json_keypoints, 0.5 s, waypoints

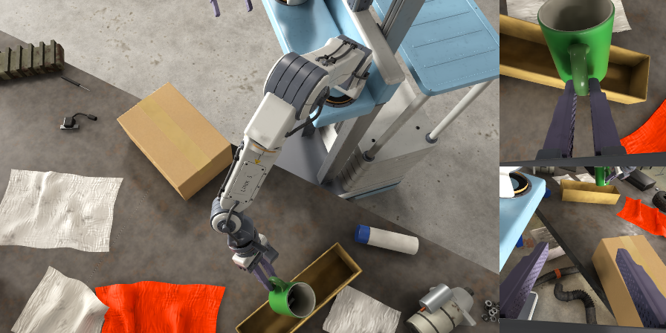R 496 -60 363, 0 89 -45, 98 8 16, 80. L 599 612 173, -24 59 -77, 78 59 21, 14. Camera 661 649 1066, -10 -35 -93, -96 29 0
{"right": {"points": [496.1, -167.1, 416.6, 446.7, -64.1, 354.4, 545.1, -55.7, 370.6]}, "left": {"points": [627.9, 540.4, 265.1, 612.5, 621.6, 176.5, 586.2, 601.7, 169.2]}}

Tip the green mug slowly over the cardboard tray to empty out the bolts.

{"right": {"points": [495.9, -167.3, 416.7, 446.5, -64.3, 354.5, 544.9, -56.0, 370.8]}, "left": {"points": [629.1, 543.9, 266.0, 608.4, 620.6, 175.5, 592.9, 608.6, 171.1]}}
